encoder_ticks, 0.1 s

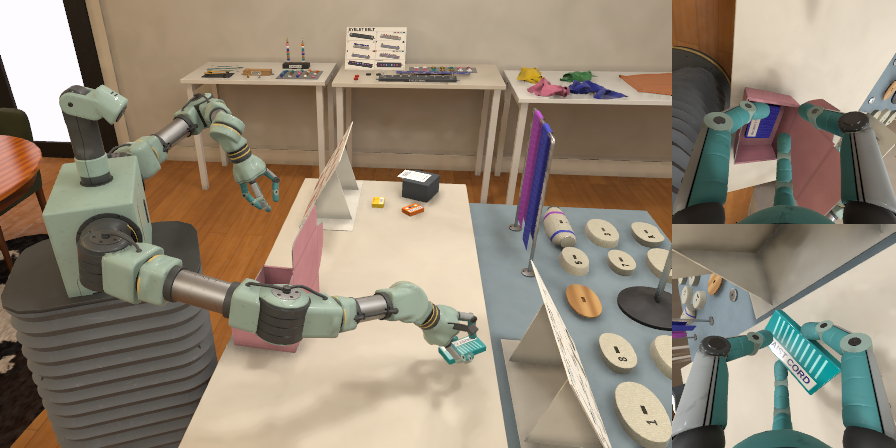R joints 80 37 -96 54 -113 38 9, 778 -348 90, 69 7 -72, -72 -8 -69, 43, tips 0 -23 144, 30 13 146, -31 13 146. L joints 106 50 -87 137 -126 104 76, 420 180 260, 36 -10 -93, 88 38 30, 39, tips 0 28 146, 24 -14 147, -24 -14 147. Torso joints 343. Base. Camera 237 -1185 942, 24 84 -48, 96 -28 -2
2962,2472,952,2660,767,2481,2153,43,0,-23,144,30,13,146,-31,13,146,3253,2620,1057,3602,619,3230,2913,39,0,28,146,24,-14,147,-24,-14,147,343,0,0,2048

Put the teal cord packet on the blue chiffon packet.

2963,2473,951,2662,765,2481,2156,28,0,-24,144,18,10,142,-18,10,143,3253,2621,1057,3603,620,3230,2913,39,0,28,146,24,-13,146,-24,-14,147,343,-1,1,2046
